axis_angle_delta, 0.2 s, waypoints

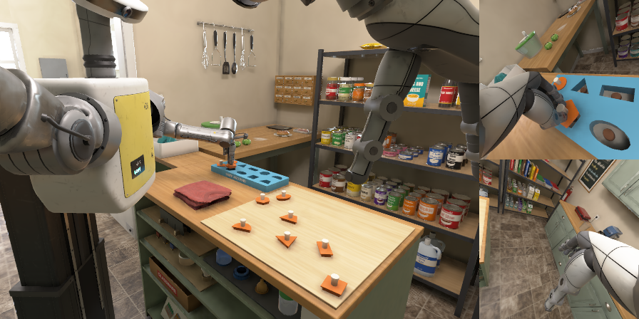R 532 -415 436, 0 0 -100, 100 0 0, 104, tips 9 -10 133, 25 112 135, 7 113 135, -11 113 131. L 308 779 79, -1 3 -100, 7 -100 -3, 7, tips 16 -37 134, 25 -63 135, 7 -58 135, -11 -47 60. Base. Camera 370 -659 515, -1 96 -28, 100 1 0

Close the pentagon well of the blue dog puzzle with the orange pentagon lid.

right position: 0.0 -0.1 0.0; rotation: 0.58 -0.75 0.32 0.1
left position: -0.2 0.0 -0.8; rotation: 0.36 -0.46 0.81 2.9; gripper: 0.0; thumb: -0.2 -1.0 -0.3; index: -0.2 0.7 -0.3; middle: 0.0 0.2 -0.1; ring: 0.0 0.1 0.0
base: 0.0 0.0 0.0
